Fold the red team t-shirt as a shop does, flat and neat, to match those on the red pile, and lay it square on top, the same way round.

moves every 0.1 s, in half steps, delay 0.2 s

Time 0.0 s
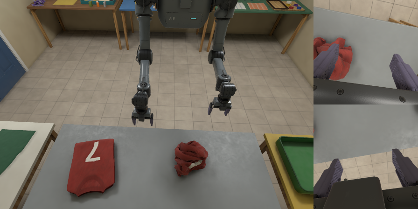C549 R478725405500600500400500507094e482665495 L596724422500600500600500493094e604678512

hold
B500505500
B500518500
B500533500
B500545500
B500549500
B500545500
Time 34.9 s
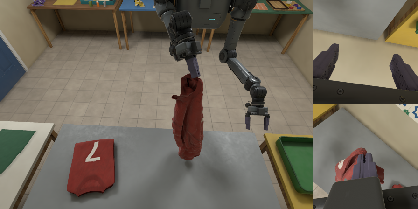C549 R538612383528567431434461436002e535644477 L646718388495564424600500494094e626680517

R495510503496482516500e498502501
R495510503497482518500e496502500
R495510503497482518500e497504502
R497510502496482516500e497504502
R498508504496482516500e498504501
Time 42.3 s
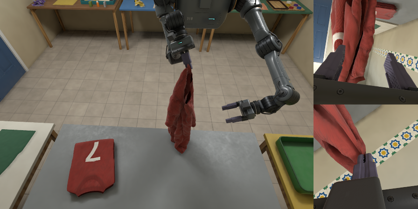C549 R536622407530568433588454492002e530661491 L587683390408539504496502400072e644623455

R501498506497496502500e500504504 L482494509499514503500
R500498504497496502500e502502503 L485494506499512503500
R501498502 L492496502501508502500
L498498501500502500500
hold
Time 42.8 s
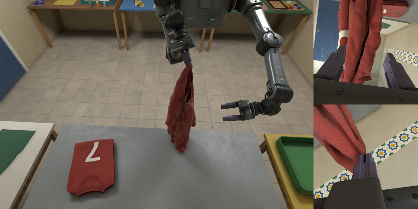C549 R537621409530567432590456496002e530662492 L584680391408537514485500401069e643620454

hold
hold
hold
hold
hold
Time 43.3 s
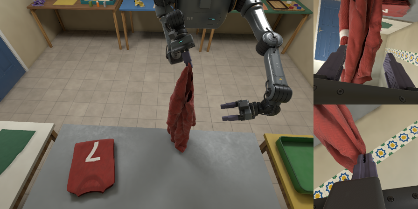C549 R537621409530567432590456496002e530662492 L584680391408537514485500401069e643620454

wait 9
L489500497
L477500493
L464500491501500502500
L458500488501498502497
L452502489
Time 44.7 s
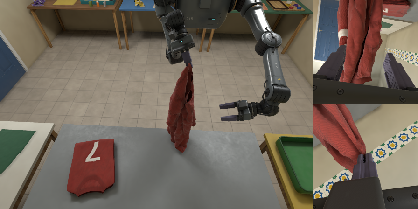C549 R537621409530567432590456496002e530662492 L580680390408537514485500401069e640620454

L453502491499498503500
L454502493499498503500
L452502494501496502500
L450500495e463504501
L452500498499498503500e464504503
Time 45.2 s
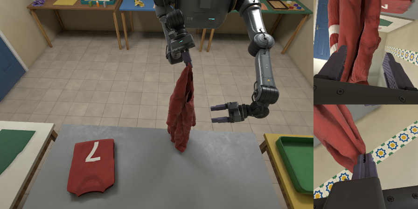C549 R537621409530567432590456496002e530662492 L567681388407536513486500401066e631622454

L453502500
L454504502
L453506503
L453506503
L454508504
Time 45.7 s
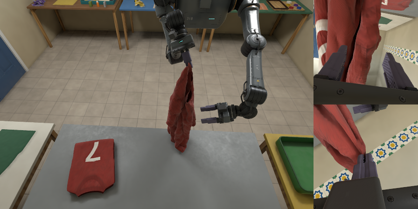C549 R537621409530567432590456496002e530662492 L554681388407534512487500401066e622623455

R500498500 L454508504
L463506504e489506504
L474504504e501506502
L489502502
hold
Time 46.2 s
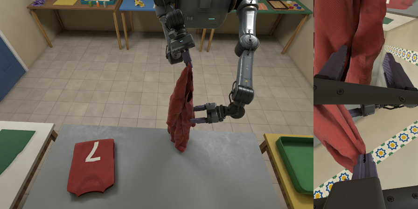C549 R537621409530567432590456496002e530662492 L542683389407534512487500401066e617624456

hold
hold
hold
hold
hold
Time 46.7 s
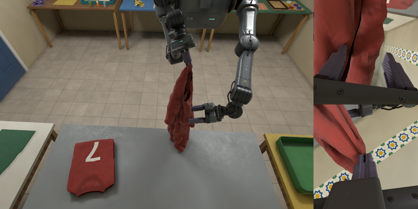C549 R537621409530567432590456496002e530662492 L541683389407534512488500401066e617625456

hold
hold
hold
hold
hold
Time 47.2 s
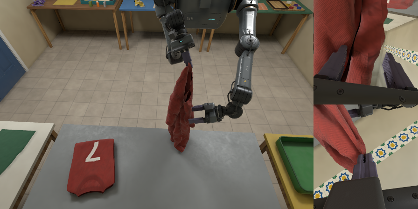C549 R537621409530567432590456496002e530662492 L541683389407534512488500401066e617625456

hold
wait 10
L500500500500500500497
L504498500
L511496498
L517494497
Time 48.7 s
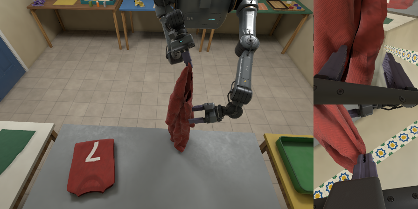C549 R537621409530567432590456496002e530662492 L541683389407534512488500401066e618625456

L517494497500500500495
L515496498
L514496496
L511498496
L506498494500498500500
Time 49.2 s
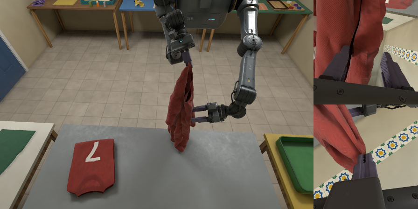C549 R537621409530567432589456496002e530662492 L545682389407534512488500401058e621624455

L502500492
L500502488
L498502492
L496502498
L493504500
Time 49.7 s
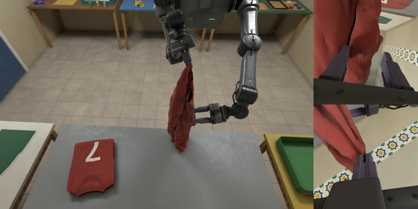C549 R537621409530567432590456496002e530662492 L547682386407534511488500401058e619624455

L489506502
L487504501
L486504499
L484506500e493506504
L480508502e495506503
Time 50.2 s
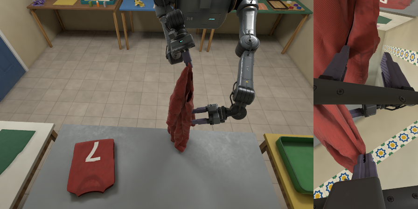C549 R537621409530567432589456496002e530662492 L544683387407534511489500401058e617625456

L482506501e495506503
L486504499e497504502
L493502500
hold
hold
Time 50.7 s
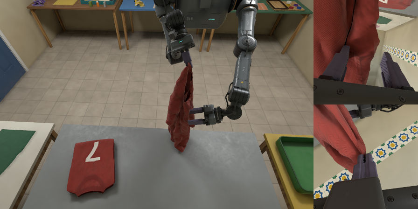C549 R537621409530567432590456496002e530661492 L540684387407534511488500401058e616626457

hold
hold
hold
hold
hold
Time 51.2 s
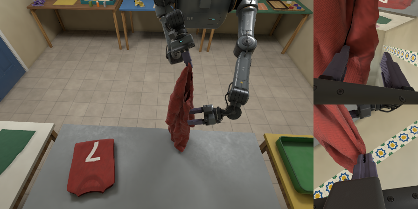C549 R537621409530567432589456496002e530662492 L540684387407534511489500401058e616626457

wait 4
R504500500 L500500500499502498500
R509500499 L498500501498502497500
R513500499 L497500502500502496500
R518498499 L498502501499504494500
R520498498 L497502502499504494500
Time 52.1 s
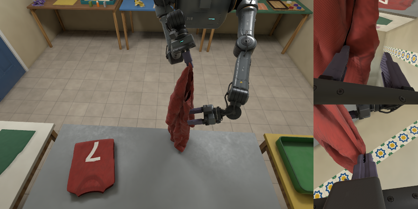C549 R538621409530567432590456496002e530662492 L539684387407536511488500401058e615625457

R520498498 L495500503499504494500
R519500500 L498500504499504494500
R519498500 L497500502499504494500e502492496
R516498500 L497502502499502494500
R511498498 L498502501500502496500
